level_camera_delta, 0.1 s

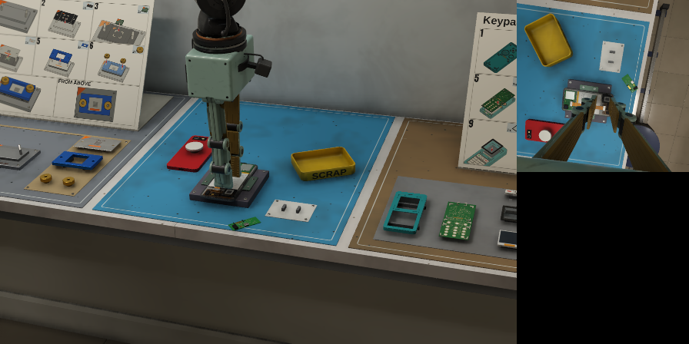R -84 732 1373, 0 100 2, -32 1 -95, 32. Camera 796, -2 47 88, 100 4 0

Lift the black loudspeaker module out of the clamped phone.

R506506488498500499500
